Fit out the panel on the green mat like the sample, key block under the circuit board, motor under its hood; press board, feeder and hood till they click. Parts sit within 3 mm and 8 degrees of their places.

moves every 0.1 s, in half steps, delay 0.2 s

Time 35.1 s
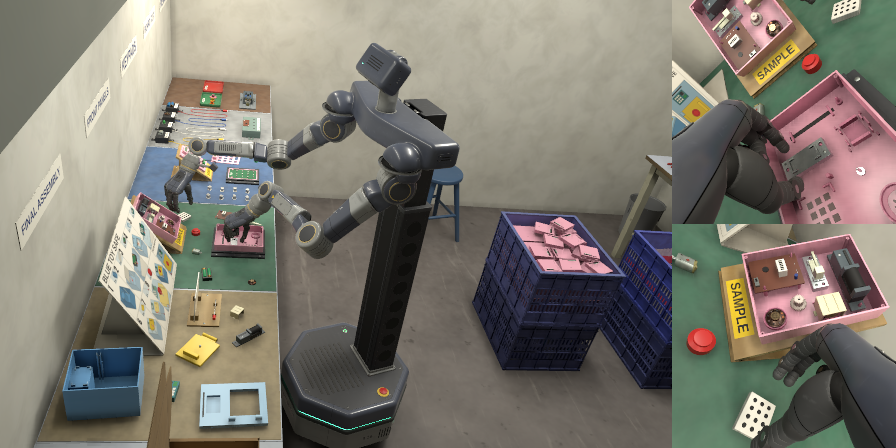C532 R390799726500600500446500416057t515490624i521562626m504562626r490540566l479538562e478748759 L447800687500600499600500506018t515476624i515431625m507456567r490458558l478459553e514750622

L547434409500516500500r500500502l500500503e549504416
L547436409500518500500m500500502r500500502e554500419
L549440410501518498500m500500502l500500502e557496422
L545446415501516498500r500500502e556492430
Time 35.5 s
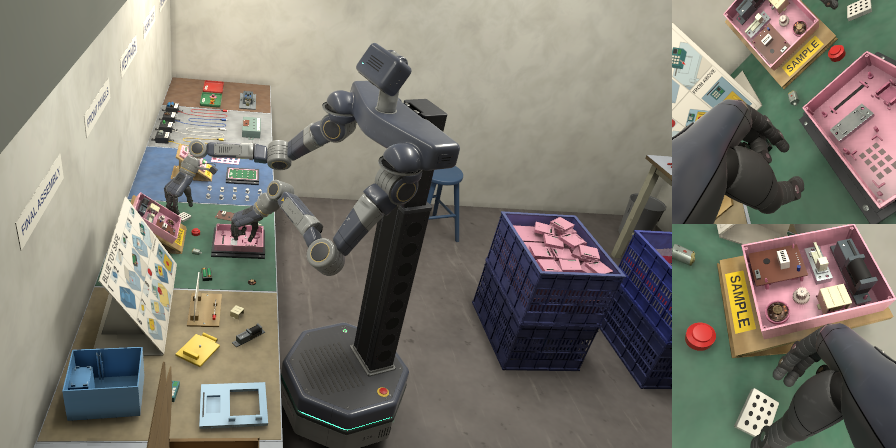C532 R390800726500600500445500417057t515490624i521562626m504562626r490540566l479538562e478749758 L456786669500600500600500494018t515476624i515430626m506457573r490459563l479461558e523751604

L540452421498514499500
L533462438498512499500r500501501
L525474456501510498500
R502498501 L514486478
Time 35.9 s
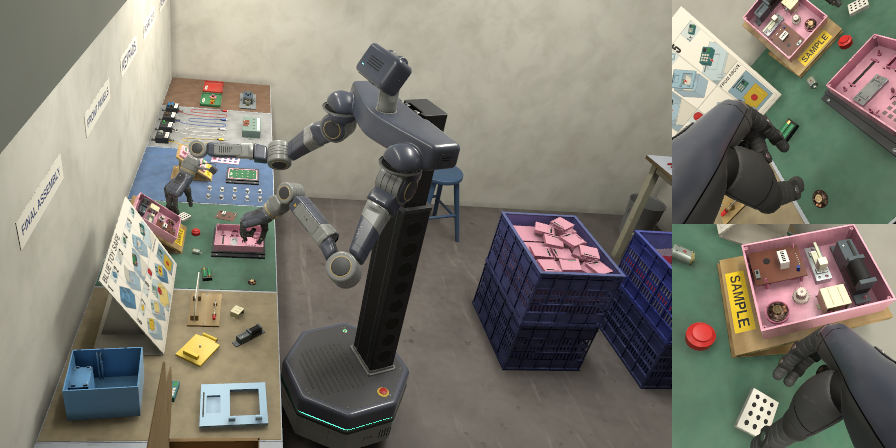C532 R390800726500600500445500417057t515490624i521562626m504562626r490540566l479538562e478749758 L465775651499600500599500483018t515476624i515430626m506457574r490459565l479461559e536750589

L506494492
hold
hold
hold
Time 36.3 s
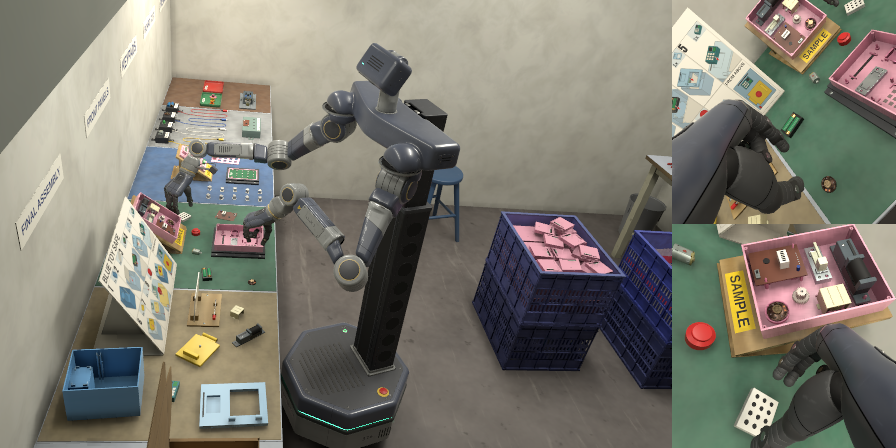C532 R390800726500600500445500417057t515490624i521562626m504562626r490540566l479538562e478749758 L468772647500600500598500479018t515476624i515430626m506457574r490460566l479461559e541750585

hold
R503498497
hold
R503498497
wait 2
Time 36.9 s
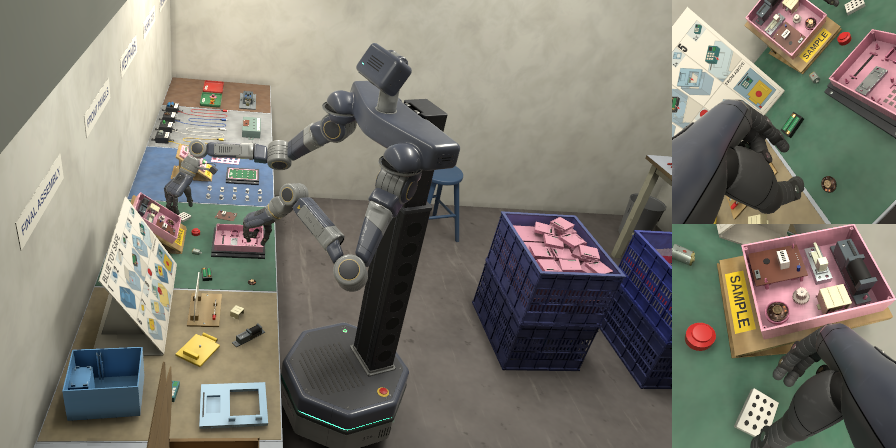C532 R390800726500600500445500417057t515490624i521562626m504562626r490540566l479538562e478749758 L468772647500600500598500480018t515476624i515430626m506457574r490460566l479461559e540750585

hold
R503510503
R502526505498502499500
R501532503
R500530500
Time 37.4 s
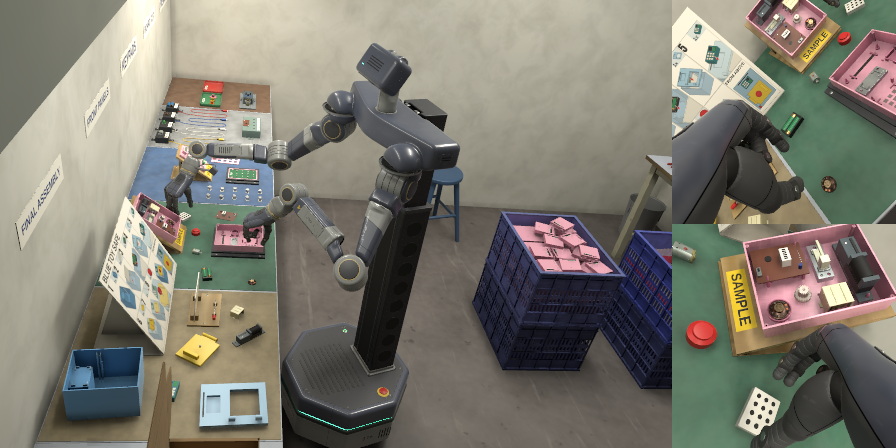C532 R390802727500600500445500417057t515490624i521562626m504562626r490540566l479538562e479749758 L468772647500600500598500480018t515476624i515430626m506457574r490460566l479461559e540750585

R502522501
R502514501
R503506499
hold
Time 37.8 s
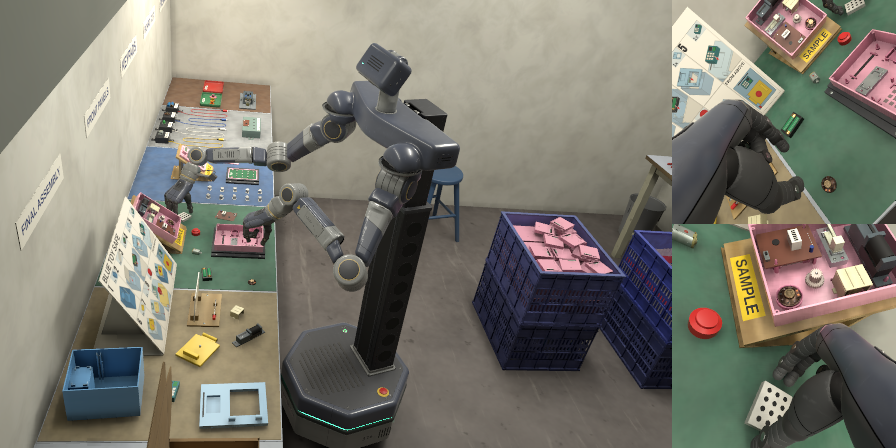C532 R390809727501600500444500417057t515490624i521562626m504562626r490540566l479538562e478750756 L468772647500600500598500480018t515476624i515430626m506457574r490460566l479461559e540750585

hold
hold
Rt500509501i500493500m500492500
hold
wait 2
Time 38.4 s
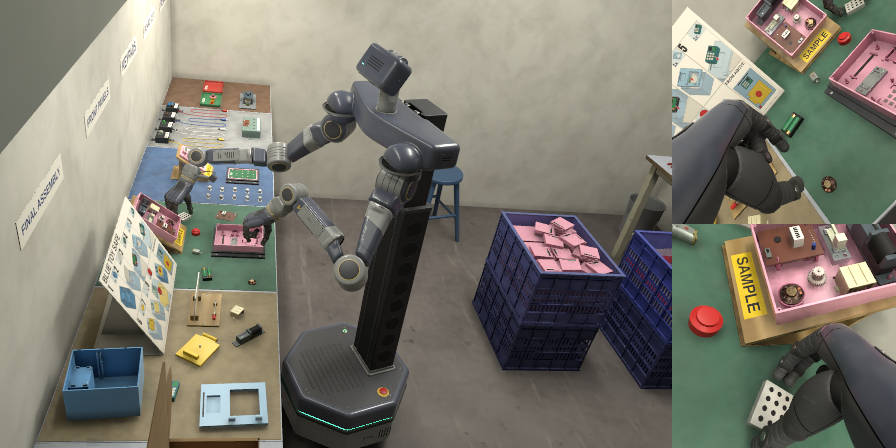C532 R390809727500600500444500417054t515492624i521561626m504561626r490540566l479538562e478750756 L468772647500600500598500480018t515476624i515430626m506457574r490460566l479461559e540750585

Rt500504499i500497499m499497498
Rt499506500i500495499m499496498
Rt499508499i500494498m500495497
Rt499509501i500494498
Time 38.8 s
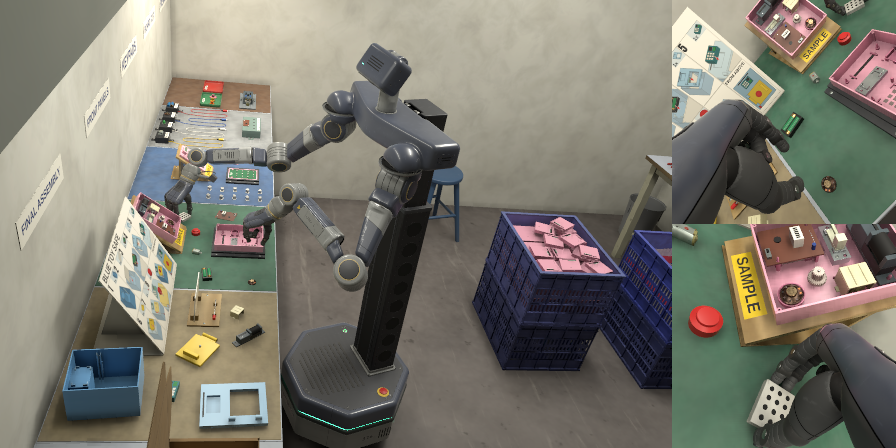C532 R390809727500600500444500417043t515497624i521556626m504555626r490540566l479538562e478750756 L468772647500600500598500480018t515476624i515430626m506457574r490460566l479461559e540750585

Rt499510501m501495498
Ri499493497m501494498
hold
hold
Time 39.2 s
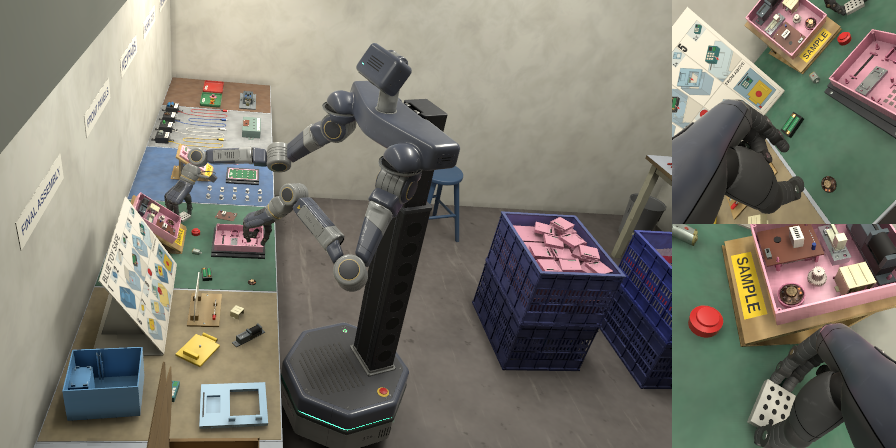C532 R390809727500600500444500417042t515498624i522555626m504555625r490540566l479538562e478750756 L468772647500600500598500480018t515476624i515430626m506457574r490460566l479461559e540750585

R510474496500502500500e509500515
R522452490500506500500
R544448477502516501500
R566454463500524500500
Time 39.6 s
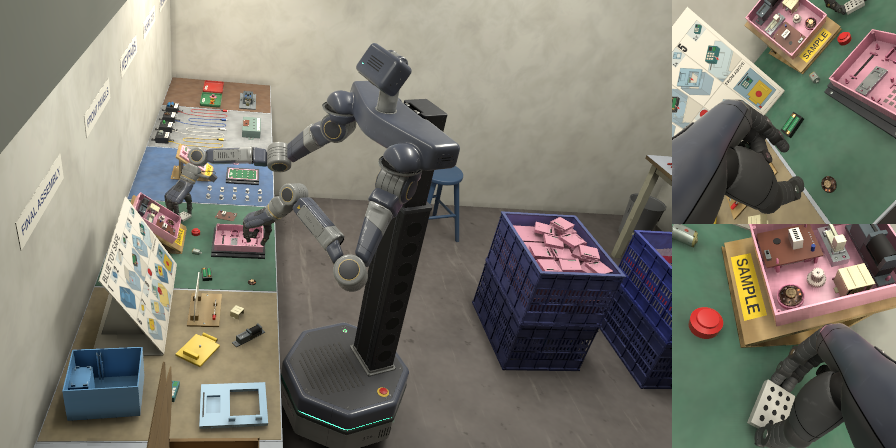C532 R391807727500600500444500417041t514498624i521554625m504554626r490540566l479538562e479750757 L468772647500600500598500480018t515476624i515430626m506457574r490460566l479461559e540750585

R583464453500532500500
R598474444500538500500
R606482439500540500500
R609488438500540500500
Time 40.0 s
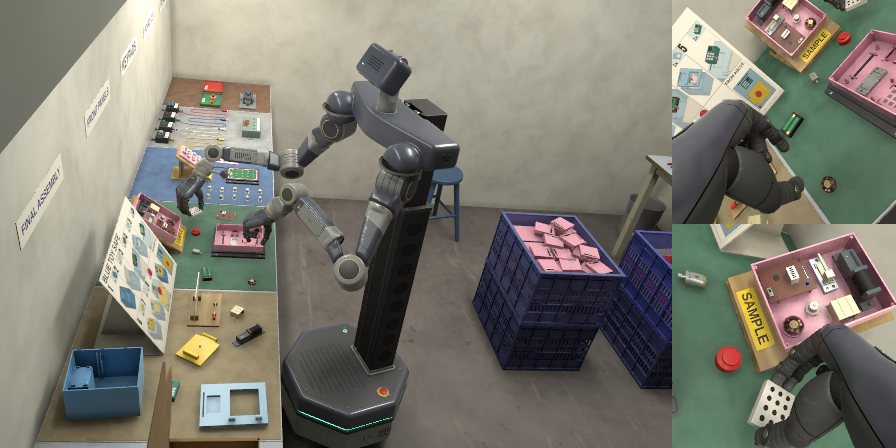C532 R404798720500600500430500428041t514498624i521554625m504554625r490540566l479538562e493760760 L468772647500600500598500480018t515476624i515430626m506457574r490460566l479461559e540750585

R607496437500542500500
R607500437500542500500
R606506439501540498500
R605510442501540498500
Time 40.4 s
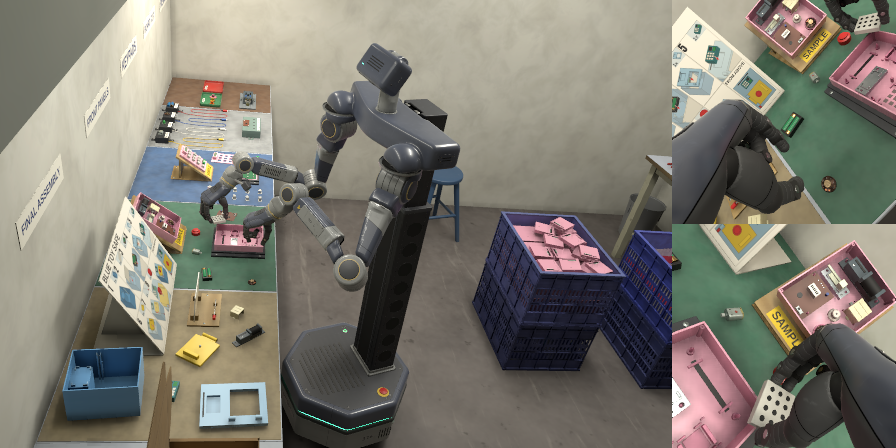C532 R427796706499600500412499453041t514498624i521554625m504554625r490540566l479538562e516772746 L468772647500600500598500480018t515476624i515430626m506457574r490460566l479461559e540750585

R594518448501536498500e623480394
R577526457501528498500e608468415
R554528471501518498500e574472449
R530524486503508499500
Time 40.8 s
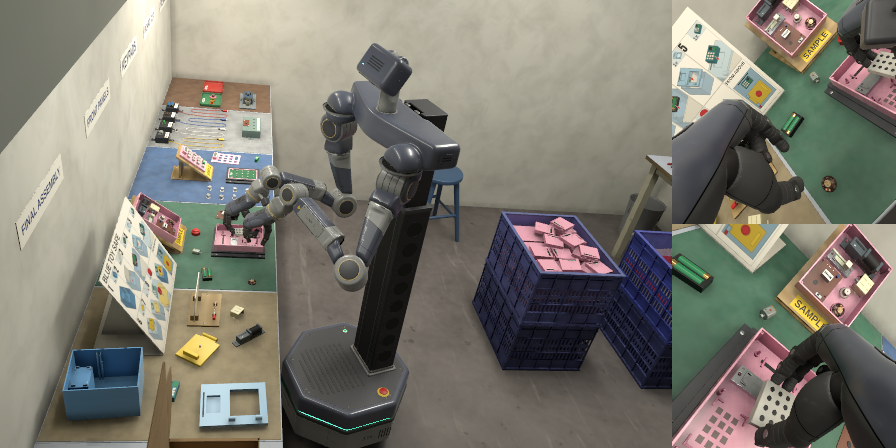C532 R448797694500600499402499482041t514498624i521554625m504554625r490540566l479538562e544773722 L468772647500600500598500480018t515476624i515430626m506457574r490460566l479461559e540749585

R512516497
R504508500500500500500
hold
hold
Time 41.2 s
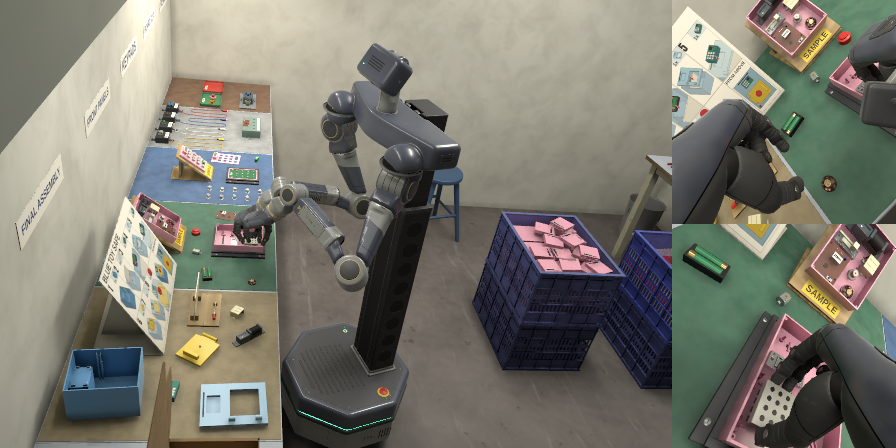C532 R456802689500600500400500491041t514498624i521554625m504554625r490540566l479538562e555768714 L468772646500600500598500480018t515476624i515430626m506457574r490460566l479461559e540750585

hold
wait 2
R499500502
R498500504
R498500504
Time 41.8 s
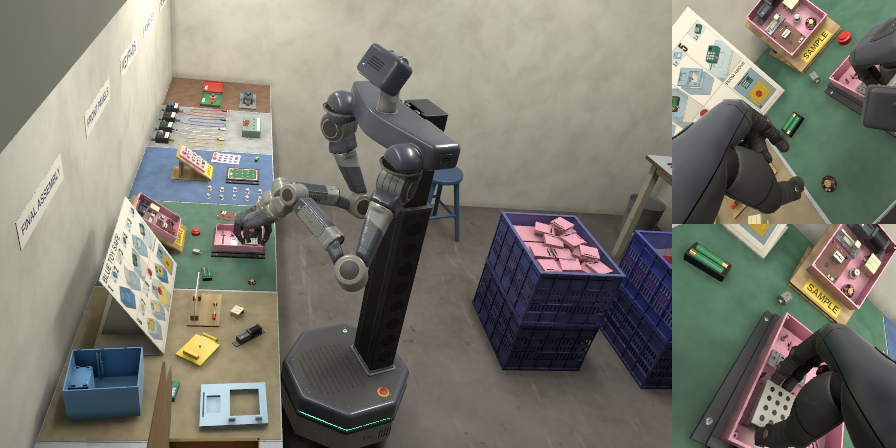C532 R456803689500600500400500491041t514498624i521554625m504554625r490540566l479538562e555768714 L468772647500600500598500480018t515476624i515430626m506457574r490460566l479461559e540750585

hold
hold
hold
R503500499501500498500
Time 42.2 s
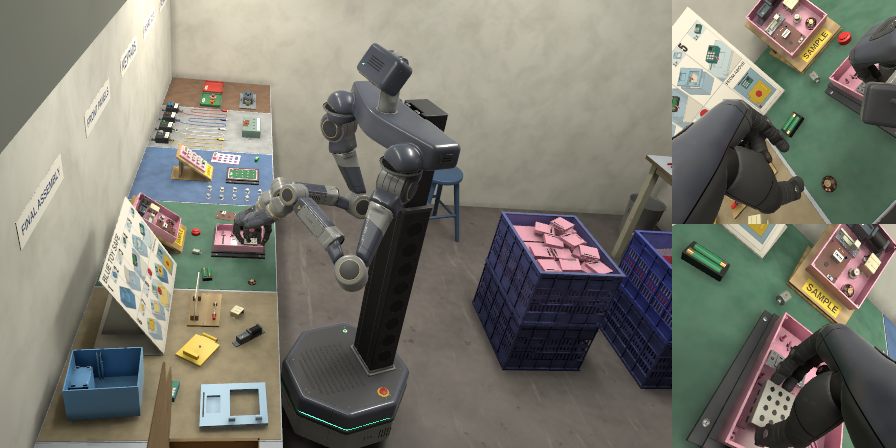C532 R455803690500600500400500491041t514498624i521554625m504554625r490540566l479538562e554769715 L468772647500600500598500480018t515476624i515430626m506457574r490460566l479461559e540750585

R504502500502500496500
R502506501
R502508501
R502508501
R502506501
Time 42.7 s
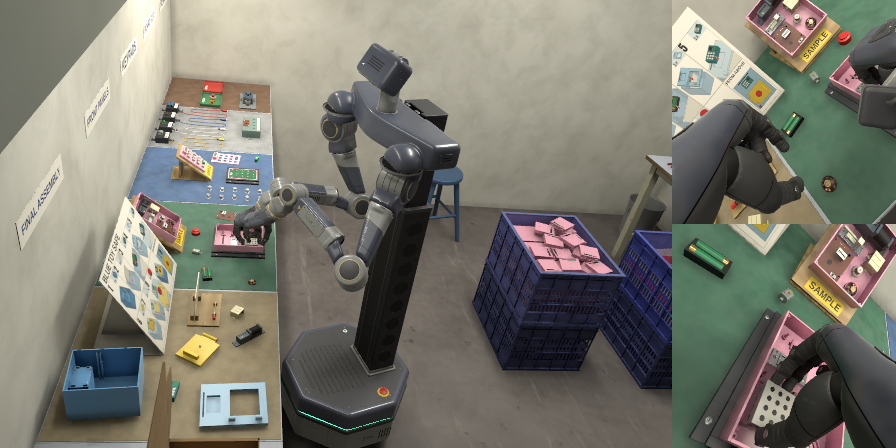C532 R455804689502600501400502491041t514498624i521554625m504554625r490540566l479538562e553769715 L468772647500600500598500480018t515476624i515430626m506457574r490460566l479461559e540750585

R502506501
R502506501
R502506501
R502506501
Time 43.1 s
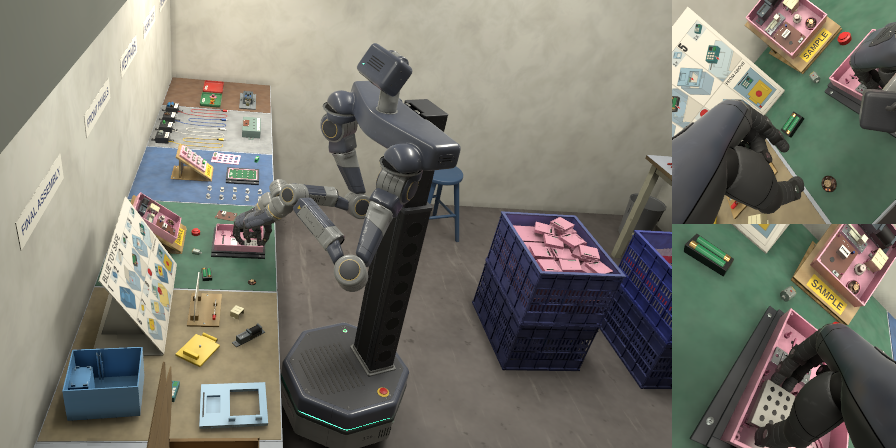C532 R455805689502600501400502491041t514498624i521554625m504554625r490540566l479538562e554769715 L468772647500600500598500480018t515476624i515430626m506457574r490460566l479461559e540750585

hold
hold
hold
hold
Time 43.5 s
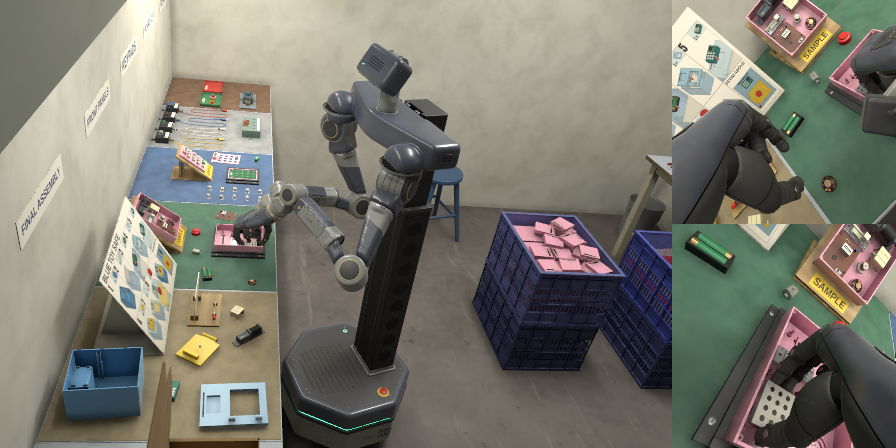C532 R455807689502600501400502491041t514498624i521554625m504554625r490540566l479538562e554769715 L468772647500600500598500480018t515476624i515430626m506457574r490460566l479461559e540750585

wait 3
Rt502487498i500507500m500508499
Rt505490499i499507500
Rt506493499i498507500m501508499
Rt504488496i500507500m500504501
R504500500t502487495i501503500m500501502
Rt498487495i501500500m499499502
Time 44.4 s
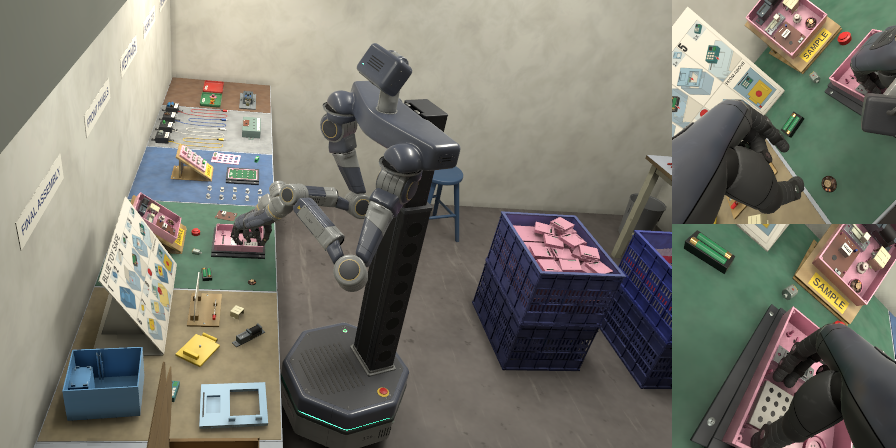C532 R455807689502600501400502491053t517492624i520560625m504561624r490540566l479538562e554769715 L468772647500600500598500480018t515476624i515430626m506457574r490460566l479461559e540750585

Rt496490497m499498502
Rt495495498m499499502
Rt494501500
Rt493502499m500502501
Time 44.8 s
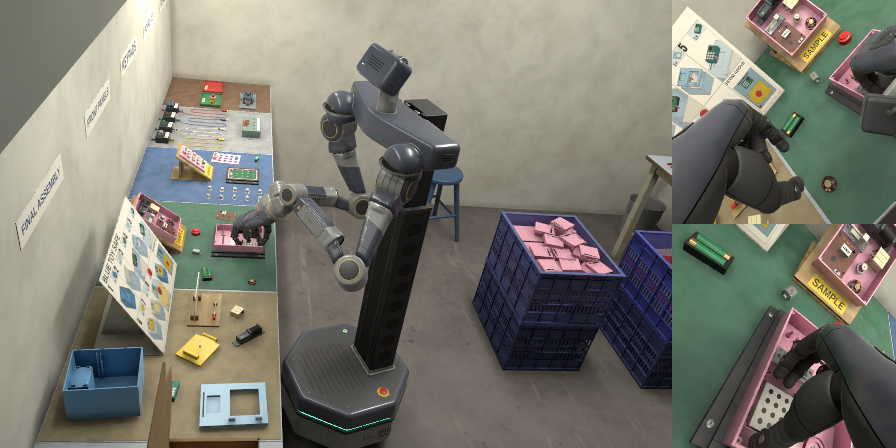C532 R455806689501600501400501491055t518491623i521562625m504560626r490540566l479538562e554769715 L468772646500600500598500480018t515476624i515430626m506457574r490460566l479461559e540750585

Rt495503500m501503500 L501500503
Rt499504500m502504499
R502498501t504500500m502504497
R502474501t504491498
